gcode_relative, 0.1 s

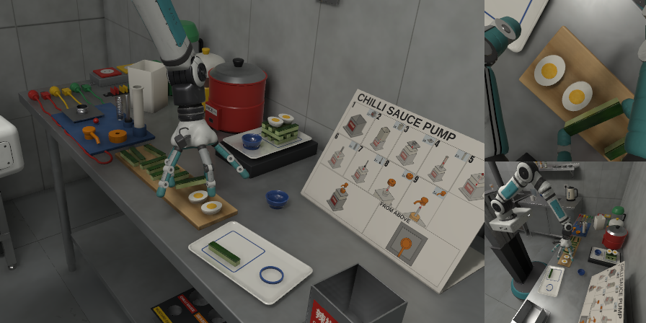R 553 -72 83, -10 -29 -95, 31 90 -31, 136, tips 0 -76 148, 100 -32 139, 46 61 147, -46 60 147, -104 -34 137. Camera -75 -787 672, 64 60 -48, 70 -71 5

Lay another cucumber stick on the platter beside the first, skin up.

G91 G1 X-6.9 Y-12.0 Z0.5 A0.0 B-0.1 C-5.3 S133.8
M100 (index) -1.8 0.7 1.3
M100 (little) 1.7 0.5 1.2
